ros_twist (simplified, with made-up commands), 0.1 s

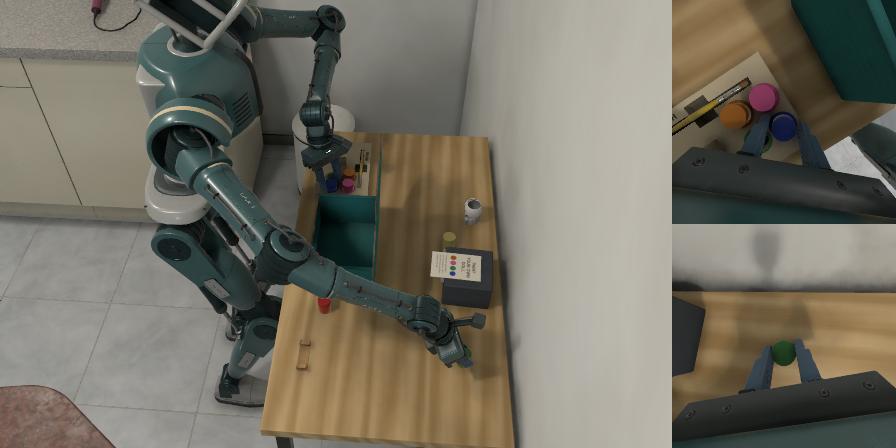R 622 -466 34, 48 11 -87, 21 -98 -1, 30. L 313 60 39, 17 -19 -97, -74 -67 0, 40. Base. Camera 407 -1286 1346, -4 67 -74, 100 3 -3

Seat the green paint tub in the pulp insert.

right_twist: {linear: {x: -0.040, y: 0.002, z: 0.050}, angular: {x: 0.01, y: 0.01, z: 0.05}}
right_gripper: {position: 0.000}
left_twist: {linear: {x: 0.005, y: 0.000, z: 0.065}, angular: {x: 0.00, y: 0.00, z: 0.00}}
left_gripper: {position: 0.040}
cmd_vel: {linear: {x: 0.000, y: 0.000}, angular: {z: 0.00}}
